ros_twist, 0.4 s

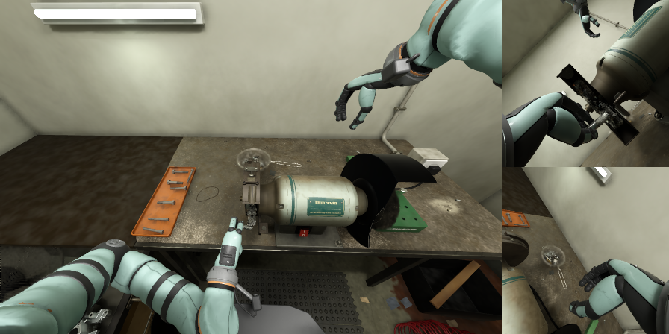R 455 -203 372, 0 0 -100, 96 30 0, 28, tips 13 19 105, 18 60 106, 3 60 106. L 325 43 116, 83 -7 -55, -55 4 -83, 7, tips 12 -29 105, 18 -47 105, 2 -48 105. Base. Head 2 40. Camera 102 3 551, 73 2 -68, 3 -100 0

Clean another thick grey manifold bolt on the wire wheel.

right_twist: {linear: {x: 0.000, y: 0.000, z: 0.000}, angular: {x: 0.00, y: 0.00, z: 0.00}}
right_gripper: {position: 0.028}
right_thumb: {thumb_x: 0.000, thumb_y: 0.000, thumb_z: 0.000}
right_index: {index_x: 0.000, index_y: 0.000, index_z: 0.000}
right_middle: {middle_x: 0.000, middle_y: 0.000, middle_z: 0.000}
left_twist: {linear: {x: 0.000, y: 0.000, z: 0.000}, angular: {x: 0.00, y: 0.00, z: 0.00}}
left_gripper: {position: 0.000}
left_thumb: {thumb_x: 0.000, thumb_y: 0.000, thumb_z: 0.000}
left_index: {index_x: 0.000, index_y: 0.000, index_z: 0.000}
left_middle: {middle_x: 0.000, middle_y: 0.000, middle_z: 0.000}
cmd_vel: {linear: {x: 0.000, y: 0.000}, angular: {z: 0.000}}
head: {pan: 0.00, tilt: 0.00}
